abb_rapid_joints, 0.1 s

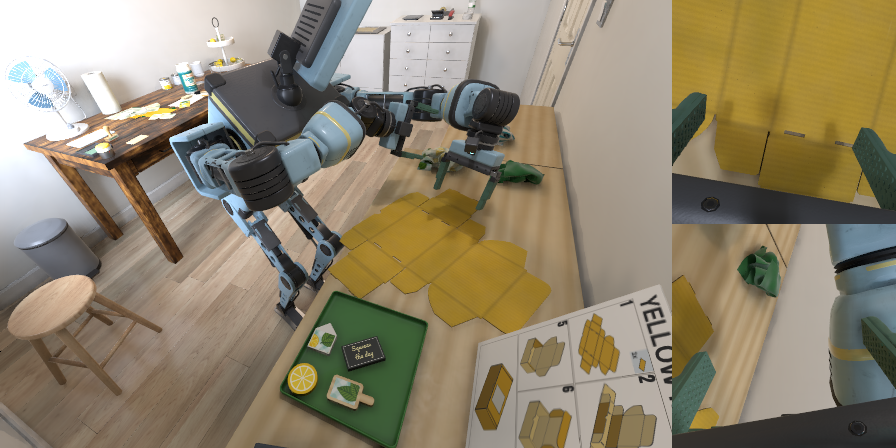R joints 141 14 -88 112 50 -45 -38, 489 169 223, 48 78 -40, 0 46 89, 110. L joints 128 18 -71 61 99 -97 -54, 636 87 134, -6 -33 -94, -99 16 0, 110. Torso joints 275. Base. Camera 836 -555 594, -53 54 -66, 75 66 -7
T_ROB_R: MoveAbsJ [140.9,13.6,-88.3,111.7,49.8,-45.0,-38.5], vmax, fine, tool0;
T_ROB_R: g_MoveTo 110.0;
T_ROB_L: MoveAbsJ [127.8,18.2,-70.8,60.7,99.0,-97.5,-53.9], vmax, fine, tool0;
T_ROB_L: g_MoveTo 110.0;
Set_torso [275.3];
Set_base [0.0,0.0,0.0];

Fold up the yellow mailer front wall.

T_ROB_R: MoveAbsJ [141.1,13.4,-88.1,111.9,61.9,-55.5,-31.1], vmax, fine, tool0;
T_ROB_L: MoveAbsJ [127.6,18.2,-70.9,60.7,98.9,-97.4,-54.0], vmax, fine, tool0;
Set_torso [276.4];
Set_base [0.0,-0.1,0.0];
